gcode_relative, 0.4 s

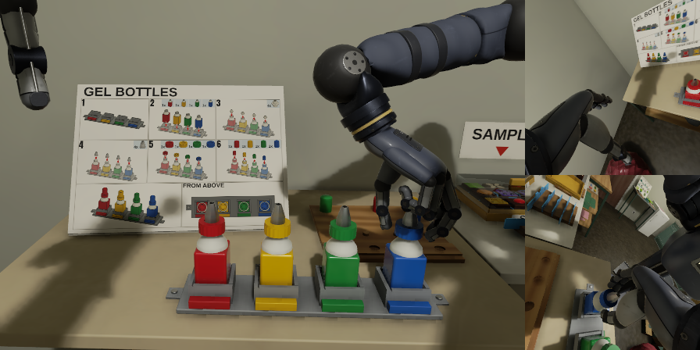R 379 -189 120, -1 0 -100, -97 -26 0, 43, tips 15 17 124, 24 76 126, 7 76 125, -10 40 66, -21 39 59. L 523 228 323, 0 0 -100, -100 0 0, 96, tips 15 12 123, 21 -106 124, 4 -106 125, -13 -107 122, -28 -104 102. Base. Camera 201 323 351, 62 -72 -31, -75 -66 2

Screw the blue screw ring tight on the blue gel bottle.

T1 G91 G1 X0.3 Y0.1 Z0.0 A-0.2 B0.0 C0.7 S36.1
T1 M100 (thumb) -0.1 5.1 0.0
T1 M100 (index) 0.0 -6.1 0.0
T1 M100 (middle) 0.0 -5.1 0.0
